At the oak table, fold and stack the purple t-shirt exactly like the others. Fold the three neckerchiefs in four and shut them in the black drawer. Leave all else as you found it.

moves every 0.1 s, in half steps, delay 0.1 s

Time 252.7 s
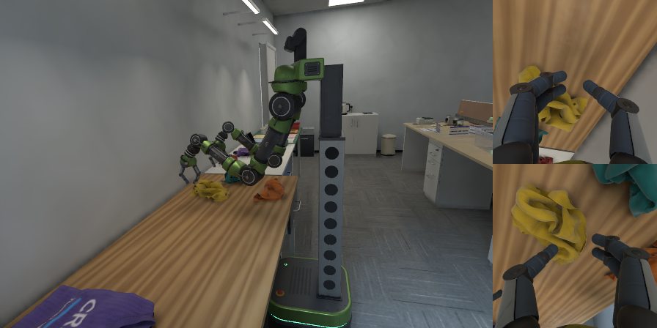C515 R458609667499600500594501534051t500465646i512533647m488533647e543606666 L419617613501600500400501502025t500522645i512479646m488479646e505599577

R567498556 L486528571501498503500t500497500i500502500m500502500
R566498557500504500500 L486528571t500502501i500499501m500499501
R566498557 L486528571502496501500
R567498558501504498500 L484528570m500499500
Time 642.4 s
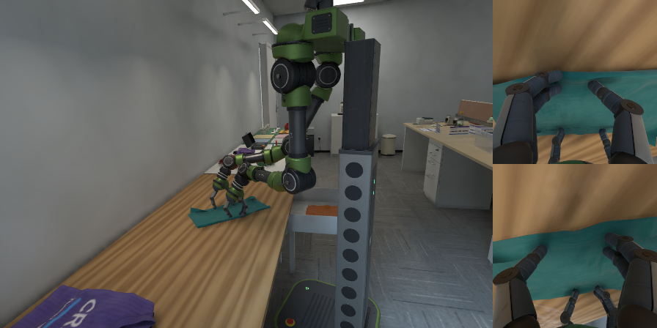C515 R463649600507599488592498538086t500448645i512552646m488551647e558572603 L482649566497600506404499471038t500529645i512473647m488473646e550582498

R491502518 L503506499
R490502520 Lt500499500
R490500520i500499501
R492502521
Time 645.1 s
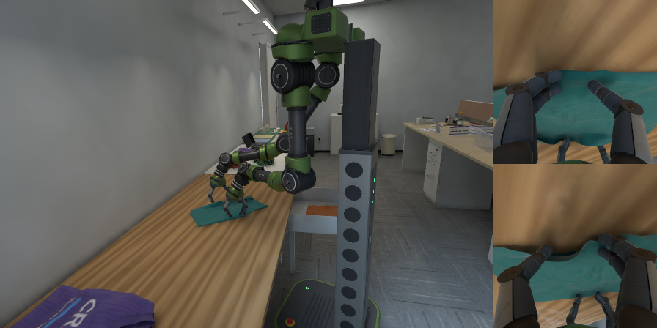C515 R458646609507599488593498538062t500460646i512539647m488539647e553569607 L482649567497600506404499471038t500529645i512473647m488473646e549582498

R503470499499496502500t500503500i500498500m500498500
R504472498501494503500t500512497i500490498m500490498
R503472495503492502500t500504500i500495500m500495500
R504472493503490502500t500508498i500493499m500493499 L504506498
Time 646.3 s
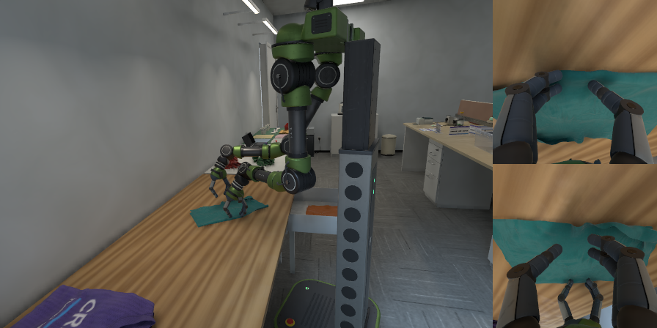C515 R460635606504600492587500549038t500472645i512527647m488527647e558571605 L482649567497600506404499471038t500529645i512473646m488473646e549582498

R532498501502502501500
R561500500502504501500
R584502501502506501500
R584502501502506501500 L505504496
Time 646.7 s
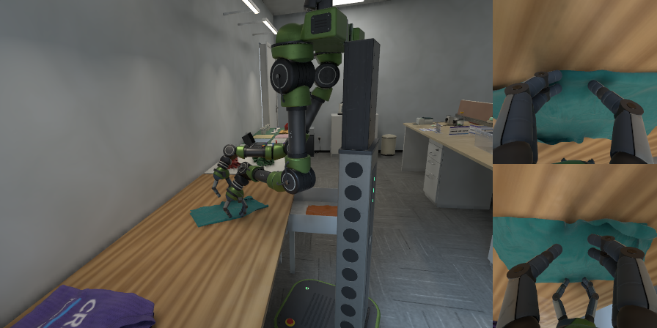C515 R468636606504600493588500547038t500472645i512527647m488527647e566575604 L482649567497600506404499471038t500529645i512473646m488473646e549582498

R580502500502506501500
R573504500503504499500
R567506502503504499500
R560508502503506499500 L502506497
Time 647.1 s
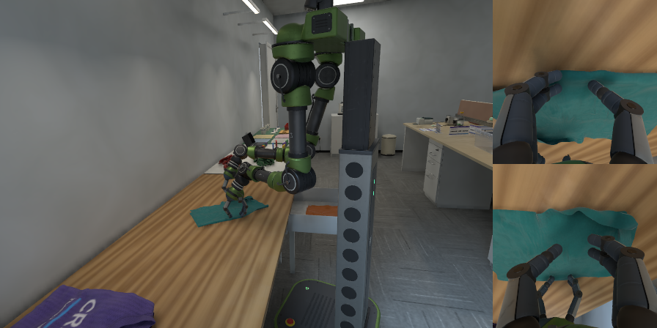C515 R480636607503600494590500545038t500472645i512527647m488527647e580580602 L482649567497600506404499471039t500529645i512473646m488473646e550582498

R554510503503506499500
R549510505502506501500 Li500496502
R542518505502504501500
R535526505 L504504498
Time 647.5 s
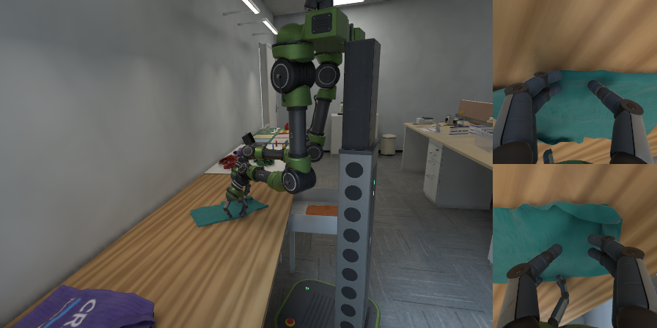C515 R489638607502600495591500541038t500472645i512527647m488527647e589581601 L482649567497600506404499471039t500529645i512472646m488473646e549582498

R528544504
R525556506
R511546512
R501524522
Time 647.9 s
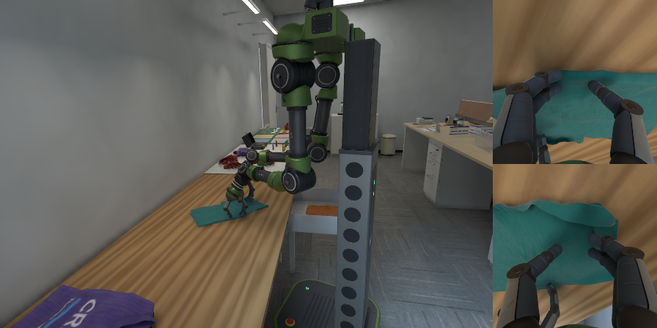C515 R493646608502600495591500541038t500472645i512527647m488527647e592582600 L482649567497600506404499471039t500529645i512473647m488473646e549582498

R490506527
R488500530
R487500529
R487500529
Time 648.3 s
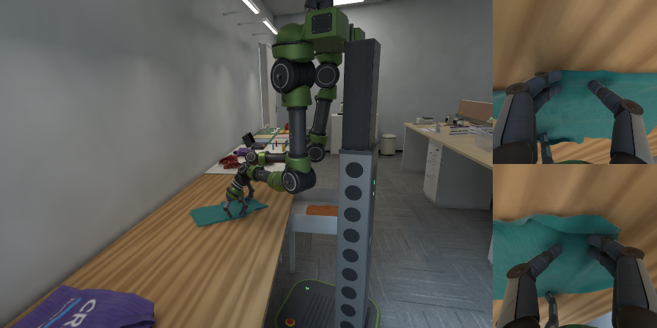C515 R491647613502600495591500541038t500472645i512527647m488527647e589581601 L482649567497600506404499471039t500529645i512473647m488473646e549582498

R487500529
R487498529
R487498529
R488498530
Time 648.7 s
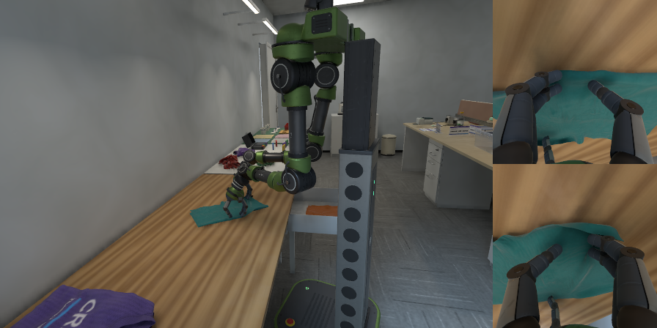C515 R489647618502600495591500541038t500472645i512527647m488527647e585581603 L482649567497600506404499471039t500529645i512473647m488473646e550582498

R487498529 Li500496501
R488500530
R487500529
R487494529
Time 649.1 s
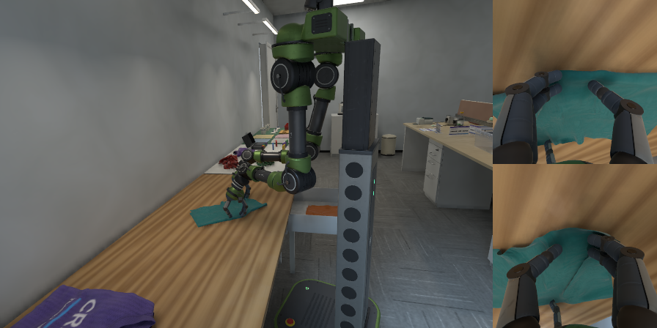C515 R486647624502600495591500541038t500472645i512527647m488527647e582580605 L482649567497600506404499471039t500529645i512473647m488473646e549582498

R483476520
R478456512
R475450503
R474456493500498500500
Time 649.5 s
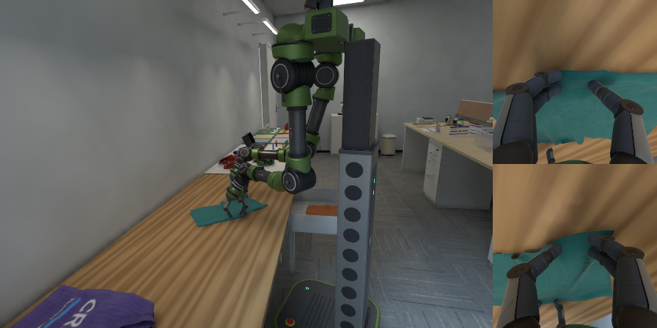C515 R483642627502600495591500541038t500472645i512527647m488527647e578579607 L482649567497600506404499471038t500529645i512473647m488473646e550582498

R473468486500494500500
R470476479500490500500
R469484474500488500500
R467488466500488500500
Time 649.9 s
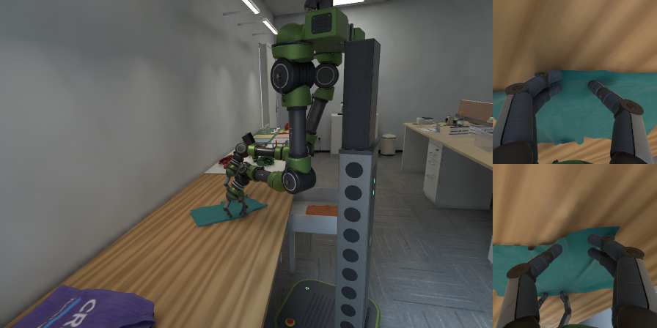C515 R478637624503600495589500545038t500472645i512527647m488527647e574578607 L482649567497600506404499471038t500529645i512473647m488473646e550582498

R465488462500488500500
R463490453499488502500
R459492449499488502500
R459494441499488502500
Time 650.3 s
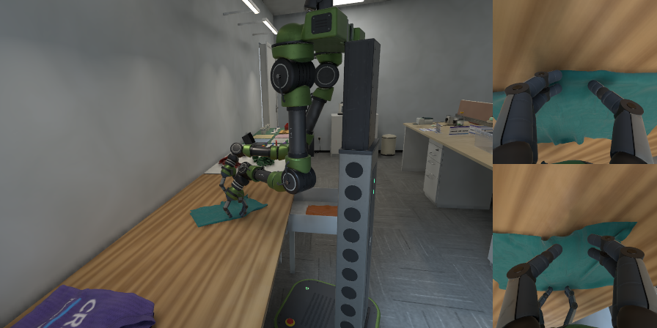C515 R471636616503600495586500552038t500472645i512527647m488527647e568576607 L482649567497600506404499471039t500529645i512473647m488473646e550582498

R457494436502488501500
R460496432500488500500
R471496449
R486498473499496502500
